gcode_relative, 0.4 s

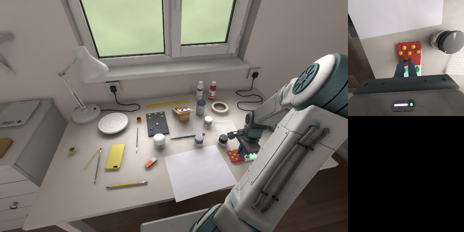R 363 -266 784, 0 0 -100, 100 -1 0, 10. Base. Head -11 42. Camera 5 134 1421, 72 -14 -67, -20 -98 0

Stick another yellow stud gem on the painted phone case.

G91 G1 X-1.5 Y1.6 Z-12.4 A0.0 B0.0 C0.0 S5.0
